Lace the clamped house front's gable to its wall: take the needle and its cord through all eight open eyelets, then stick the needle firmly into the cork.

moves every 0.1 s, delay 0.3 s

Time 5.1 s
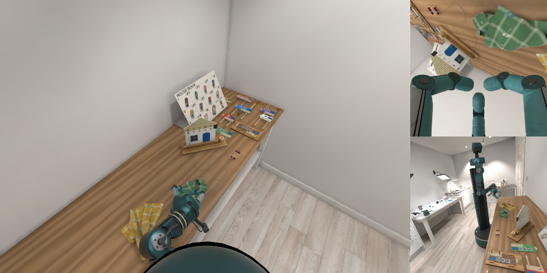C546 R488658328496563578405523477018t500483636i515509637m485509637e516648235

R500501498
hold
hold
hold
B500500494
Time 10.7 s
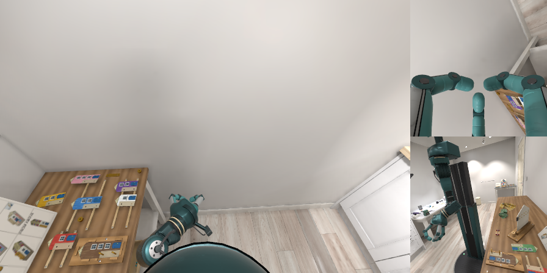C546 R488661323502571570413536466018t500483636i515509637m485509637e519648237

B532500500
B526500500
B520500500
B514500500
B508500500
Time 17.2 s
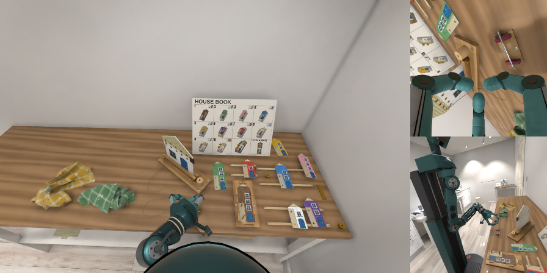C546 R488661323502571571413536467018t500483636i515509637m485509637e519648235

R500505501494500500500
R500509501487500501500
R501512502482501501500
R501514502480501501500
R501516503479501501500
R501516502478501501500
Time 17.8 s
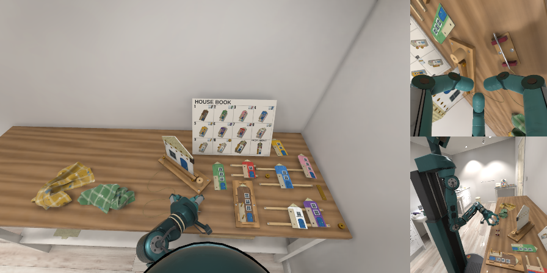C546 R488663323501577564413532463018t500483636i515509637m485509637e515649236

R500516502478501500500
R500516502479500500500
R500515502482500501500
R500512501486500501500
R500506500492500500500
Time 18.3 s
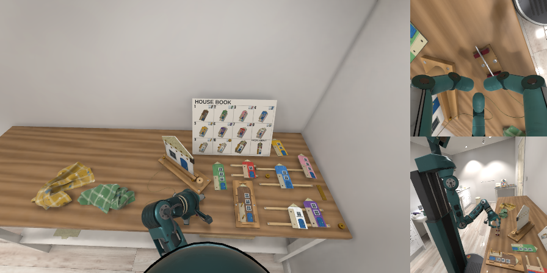C546 R489673323501597526412513455018t500483636i515509637m485509637e502649252

hold
hold
R501505500498500500500
R501511501495500501500
R501513501494500501500
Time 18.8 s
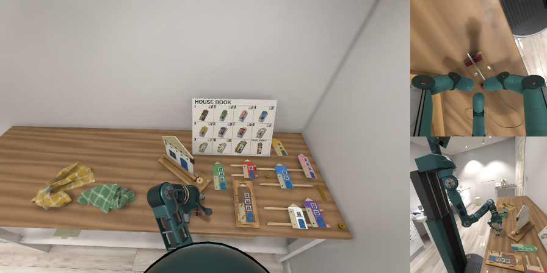C546 R489677323501600508412504454018t500483636i515509637m485509637e500649257

R501513501495500500500
R501512500
R500511500
hold
R500502500
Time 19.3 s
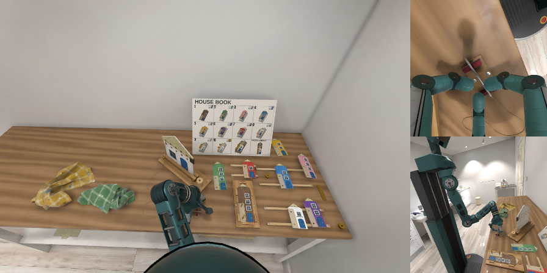C546 R489683323500600500412500453018t500483636i515509637m485509637e500649258

hold
hold
Rt500503500i497499500m502499500
Rt500505500i496497500m504498500
Rt500505500
Rt500504500i495497500m504498500
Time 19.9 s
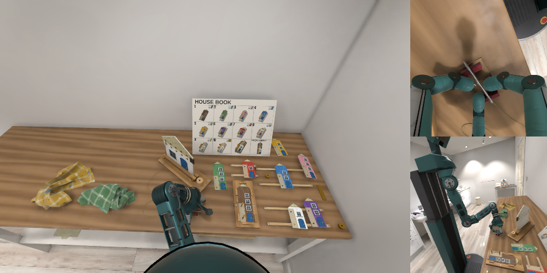C546 R489685323500600500412500453017t500483636i515509637m485508636e500649258

Rt500504500i495497500m504498500
Rt500504500i495497500m504498500
Rt500504500i500500499m504498500
Rt500505500m505497500
Rt500503499i498499498m503498499
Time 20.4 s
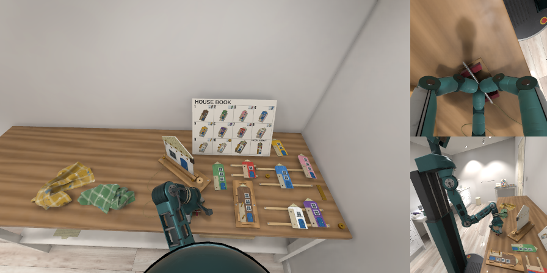C546 R489685323500600500412500453004t500490637i509505638m491505637e500649258

Rt500501498i495497497m503499497
Rt500502496i493496496m504498495
Rt500502497
Rt500503498i493496497
Ri493496497m505497497
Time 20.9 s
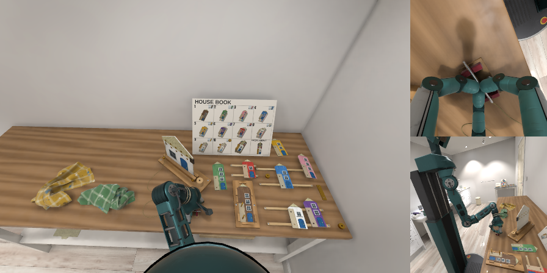C546 R489685323500600500412500453002t500492636i509505636m493504637e500649258

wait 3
R500494500503500500500
R499487501506499500500
R493484506506494498500
R487485513504489496500
R482487520502486494500
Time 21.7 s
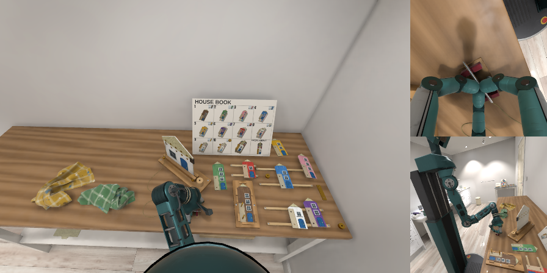C546 R489683323500600504412502453002t500492637i509505637m493504637e500649256

R480488524501484493500
R479488526500483492500
R480488527500483492500
R481488527500483492500
R481488526500483492500
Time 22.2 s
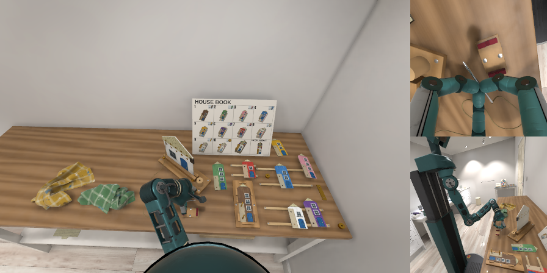C546 R481676332508599510426512434002t500492637i509505637m493504637e494647265

R481488527500483492500
R482488528500483492500
R482488528501483492500
R482488528501483492500
R483488528500483492500
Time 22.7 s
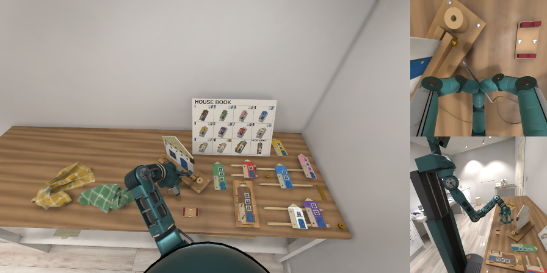C546 R471669347520597513453521415002t500492637i509505637m493504637e485642275

R483488528500483492500
R484489526501484493500
R485490523501486493500
R489492517501489495500
R492494512501492497500
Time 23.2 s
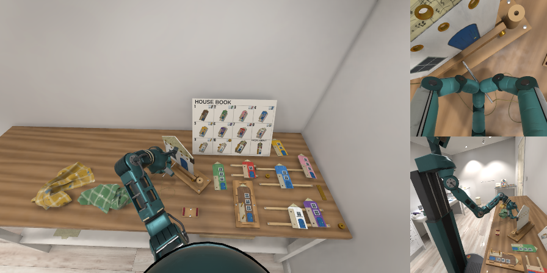C546 R462663362530593521486526405002t500492637i509505637m493504637e478636284

R496497506500496498500
hold
R500500500
R500500500501500501500
hold
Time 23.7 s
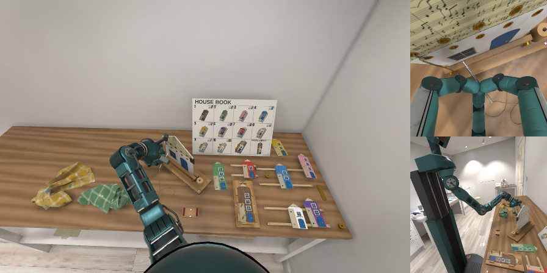C546 R457659370534590526502527404002t500492637i509505637m493504637e475633287

R501500500500500500500
hold
R502497503497501502500
R503494506495502504500
R505493507495503504500
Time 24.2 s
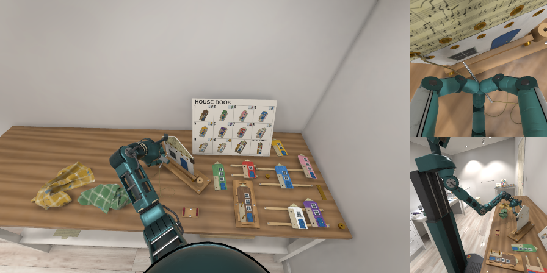C546 R457659370533590527502528404002t500492637i509505637m493504637e476633287

R505493507496502503500
R506495507
R506497508501499499500
R505499506504497496500
R504500504507496494500
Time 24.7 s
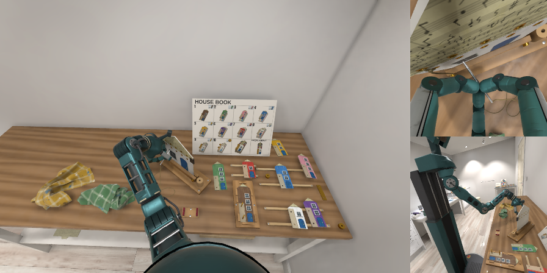C546 R459656373529594519498521402002t500492637i509505637m493504637e476630293

R503501504508496494500
R503501504508497494500
R503502503508497494500
R503501503507497495500
R502501502504498497500
